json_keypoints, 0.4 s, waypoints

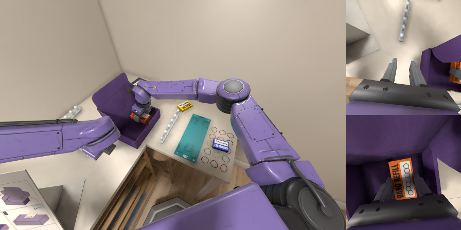R 601 9 56, 21 22 -95, 72 -70 0, 54. L 411 174 140, 34 36 -87, 73 -68 0, 35. Base. Head -18 50. Camera 124 -23 594, 61 -20 -77, -31 -95 0
{"right": {"points": [575.9, -17.2, 170.6, 574.9, 34.9, 56.3, 627.9, -16.5, 56.3]}, "left": {"points": [369.9, 130.7, 244.4, 430.8, 155.4, 140.4, 390.9, 192.8, 140.3]}, "base": [0.0, 0.0, 0.000], "head": [-0.314, 0.874]}

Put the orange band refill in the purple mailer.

{"right": {"points": [576.0, -16.9, 137.8, 576.2, 34.6, 23.6, 627.8, -15.4, 23.7]}, "left": {"points": [369.9, 130.3, 244.8, 430.8, 155.1, 140.8, 390.9, 192.5, 140.7]}, "head": [-0.315, 0.875]}
